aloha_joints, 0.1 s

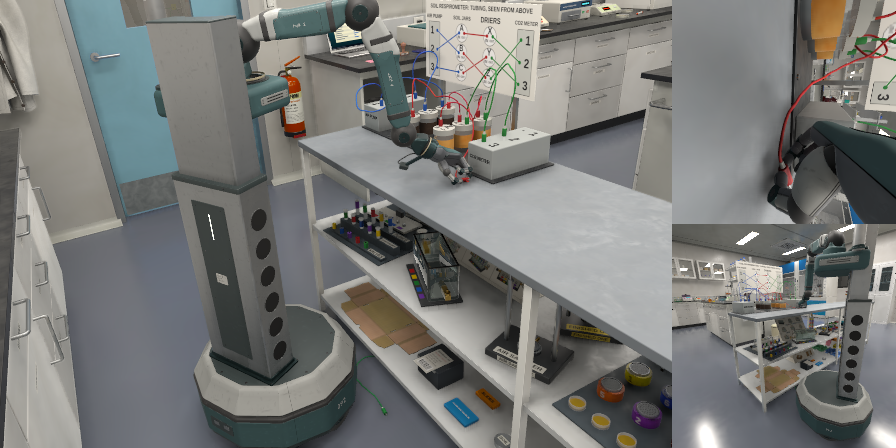R joints 59 75 94 -46 -60, 365 -540 802, -18 -70 -69, 97 -26 1, 2, tips 18 34 106, 18 59 108, 7 44 68. Torso joints 762. Base. Camera -1048 -1131 1437, 71 55 -44, 58 -81 -8
[1.022, 1.308, 1.644, -0.803, -1.046, 0.02, 0.018, 0.034, 0.106, 0.018, 0.059, 0.108, 0.007, 0.044, 0.068, 0.762, 0.000, 0.000, 0.000]

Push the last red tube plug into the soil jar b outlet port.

[1.023, 1.287, 1.663, -0.801, -1.048, 0.00, 0.018, 0.044, 0.102, 0.020, 0.047, 0.101, 0.007, 0.044, 0.068, 0.762, 0.000, 0.000, 0.000]
